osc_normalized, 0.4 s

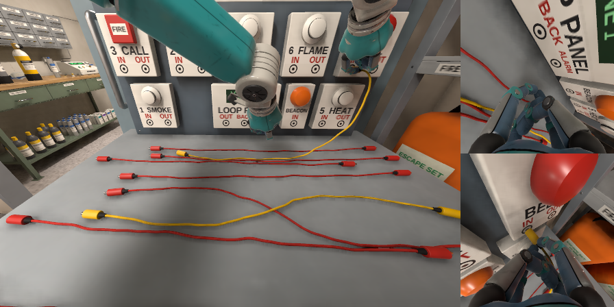R 614 -328 227, 57 -55 -60, -82 -34 -47, 0, tips 0 24 80, 9 0 125, 0 -5 96, -7 0 124. L 587 -106 66, 63 -28 -72, 78 20 60, 0, tips 0 -23 79, 8 0 124, 0 5 96, -2 0 123. Base. Head 0 32. Camera 165 0 246, 85 0 -53, 0 -100 0

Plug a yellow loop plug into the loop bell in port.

[0.038, 0.001, 0.002, 0.000, 0.000, 0.000, 1.00, 0.000, 0.000, 0.000, 0.033, 0.000, 0.003, 0.000, 0.000, 0.000, -0.079, 0.000, 0.028, -0.002, 0.000, 0.001, 0.000, 0.000, 0.000, 1.00, 0.000, -0.004, 0.011, 0.000, 0.000, 0.000, 0.000, 0.000, 0.000, 0.000, 0.000, 0.000, 0.000, 0.000, 0.000, 0.000, 0.000]
